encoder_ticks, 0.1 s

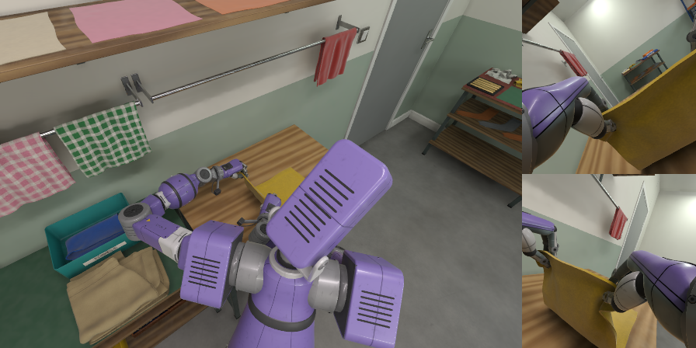R joints 62 0 -81 116 -39 -107 87, 432 119 170, 61 17 -77, 78 -30 55, 0, tips 17 48 121, 22 57 126, 4 54 124, -12 49 122. L joints 68 74 -57 103 130 -17 -59, 551 248 171, 42 -36 -83, -63 55 -55, 0, tips 15 -42 124, 22 -51 126, 3 -49 126, -13 -47 122. Torso joints 437. Base. Camera -181 26 1052, 64 13 -75, 22 -98 2
2752,2052,1130,3368,1607,827,3034,0,17,48,121,22,57,126,4,54,124,-12,49,122,2819,2895,1403,3221,3531,1856,1382,0,15,-42,124,22,-51,126,3,-49,126,-13,-47,122,437,0,0,2048

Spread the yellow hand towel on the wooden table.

2699,2044,1132,3342,1558,863,3033,0,20,74,106,20,33,115,5,44,120,-12,49,122,2741,2895,1456,3214,3596,1855,1292,0,20,-78,102,18,-25,113,5,-36,118,-13,-47,122,437,0,0,2048
